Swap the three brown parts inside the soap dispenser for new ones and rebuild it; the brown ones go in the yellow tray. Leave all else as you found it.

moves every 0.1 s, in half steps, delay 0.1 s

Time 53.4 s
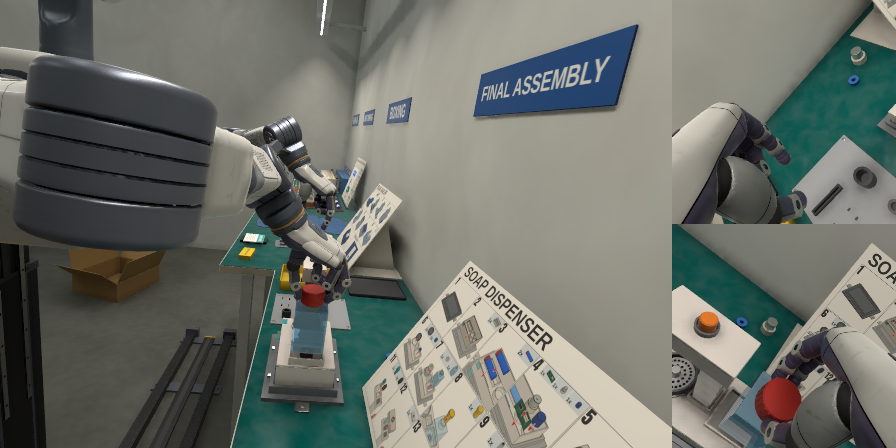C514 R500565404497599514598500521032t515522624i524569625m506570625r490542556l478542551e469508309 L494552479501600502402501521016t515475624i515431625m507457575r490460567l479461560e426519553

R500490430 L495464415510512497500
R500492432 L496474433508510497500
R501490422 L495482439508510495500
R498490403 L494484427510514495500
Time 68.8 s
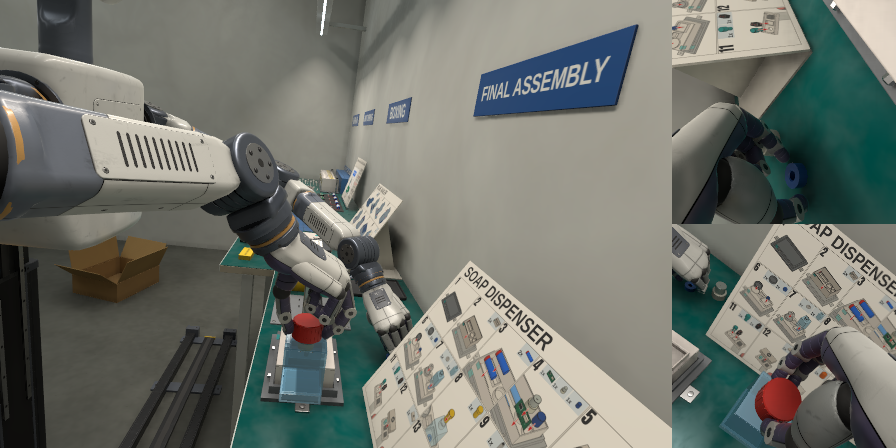C514 R500562372497599514598500521032t515522624i524569625m506570625r489543555l478542550e439507285 L543609439541591510477500597021t515479624i515429625m506457574r491460566l479461559e465537513

Li500499500
Lt500495500i500504500
hold
Lt500494500i500505500
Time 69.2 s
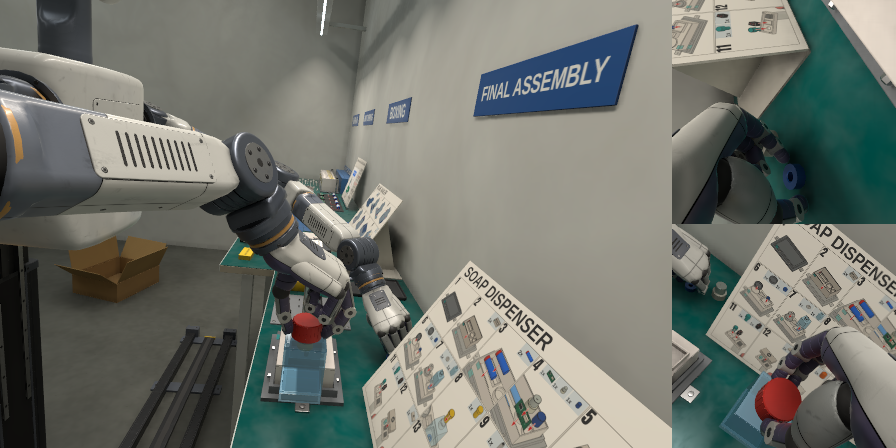C514 R500562372497599514598500521032t515522624i524569625m506570625r489543555l478542550e439507285 L543609439541591510477500597017t514476624i515430626m506457574r491460566l479461559e465537513

L500506502500500500500t500495500i500506500
Lt500495500i500506500
Lt501495500i501507500
Lt501495500i501508500
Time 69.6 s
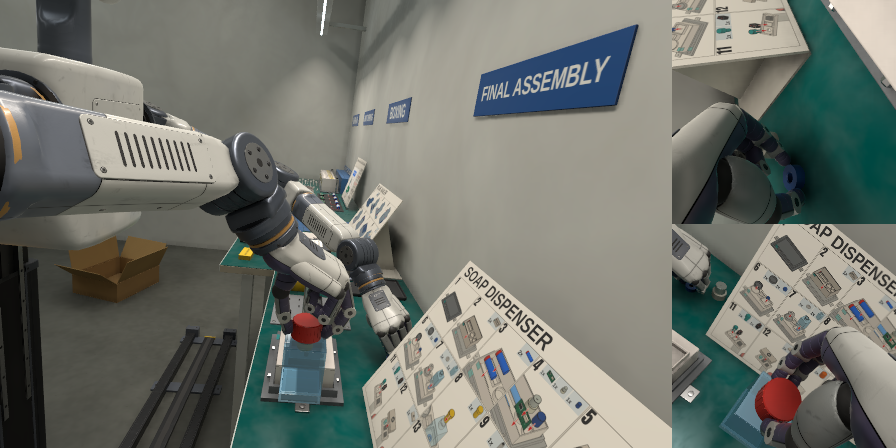C514 R500562371497599514598500521032t515522624i524569625m506570625r489543555l478542550e439507285 L543609439541591509477501597011t514471625i515433626m506457574r491460566l479461559e465537513

Lt501495500i501510499
Lt500499500i501508499
Lt501494498i502511497m500500499
Lt501489496i503516495m500500497r500500497l500500498
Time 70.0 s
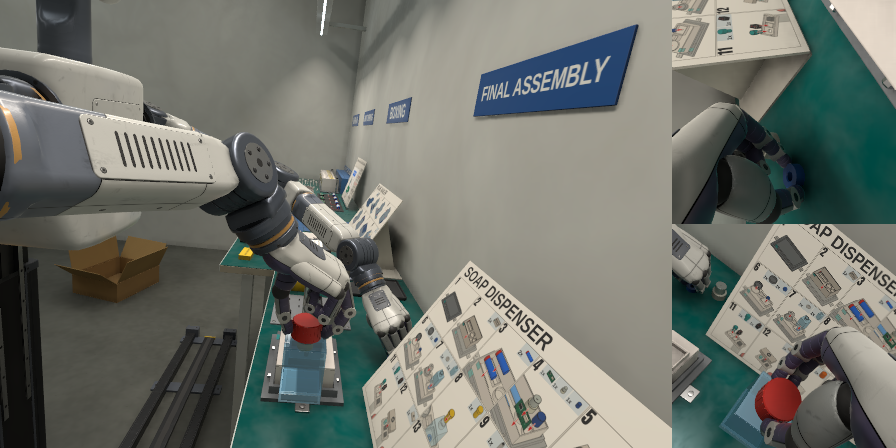C514 R500562371497599514598500521032t515522624i524569625m506570625r489543555l478542550e439507285 L543608439541591509477501597008t515469625i515435627m506457574r491460566l479461559e465537513

L499506506t501485495i503519493
Lm500500497r500500497l501500497
L499500506t502485495i503518494m500500497r500500497
L500492504m500500497l501499497
